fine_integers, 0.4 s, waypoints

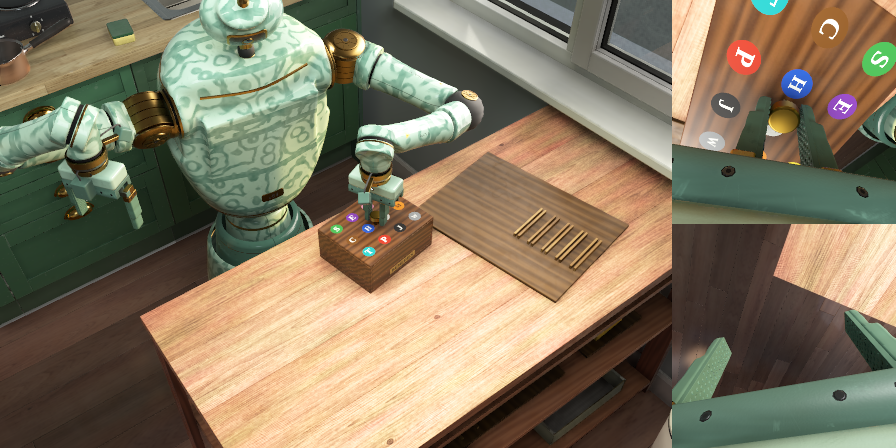R 360 -393 329, -1 1 -100, 74 67 0, 110. L 428 141 114, -1 1 -100, -86 -51 0, 27. Base. Camera 1412 -433 1237, -64 31 -71, 47 88 -4
36036,-39286,32941,-12752,-28627,-53,11000,42761,14060,11374,-27277,15541,121,2657,0,0,0

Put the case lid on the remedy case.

36253,-39227,32899,-12696,-28645,-73,11000,42937,13966,10574,-27376,15480,171,4357,9,-1,1
